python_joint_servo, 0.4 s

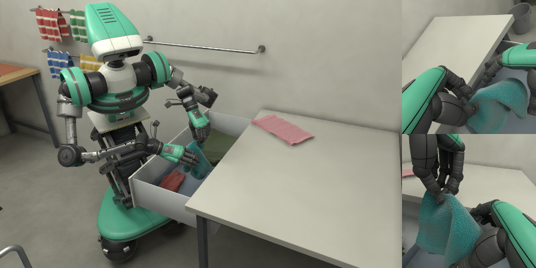R joints 39 21 -46 107 42 -46 34, 495 108 215, -6 63 -78, 87 41 26, 92, tips 15 -7 124, 21 100 126, 4 100 126, -13 100 122, -28 99 105. L joints 47 46 -33 129 37 -97 49, 488 168 280, -1 0 -100, -100 0 1, 3, tips 18 -40 123, 20 -59 126, 4 -56 125, -13 -51 122, -27 -53 110. Torso joints 181. Base. Camera 1454 -457 976, -72 48 -50, 57 82 -4
right.servo_j([0.680, 0.375, -0.809, 1.869, 0.729, -0.809, 0.587])
right.gripper.move(0.092)
right.move_thumb(0.015, -0.007, 0.124)
right.move_index(0.021, 0.100, 0.126)
right.move_middle(0.004, 0.100, 0.126)
right.move_ring(-0.013, 0.100, 0.122)
right.move_little(-0.028, 0.099, 0.105)
left.servo_j([0.824, 0.803, -0.581, 2.260, 0.640, -1.699, 0.862])
left.gripper.move(0.003)
left.move_thumb(0.018, -0.040, 0.123)
left.move_index(0.020, -0.059, 0.126)
left.move_middle(0.004, -0.056, 0.125)
left.move_ring(-0.013, -0.051, 0.122)
left.move_little(-0.027, -0.053, 0.110)
torso.move(0.181)
base.move(0.000, 0.000, 0.000)

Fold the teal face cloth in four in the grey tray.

right.servo_j([0.683, 0.374, -0.808, 1.871, 0.730, -0.813, 0.589])
right.move_thumb(0.015, -0.006, 0.125)
right.move_ring(-0.013, 0.101, 0.122)
right.move_little(-0.028, 0.101, 0.105)
left.servo_j([0.824, 0.803, -0.581, 2.260, 0.641, -1.699, 0.862])
left.gripper.move(0.000)
left.move_thumb(0.018, -0.062, 0.113)
left.move_index(0.020, -0.043, 0.120)
left.move_middle(0.004, -0.050, 0.122)
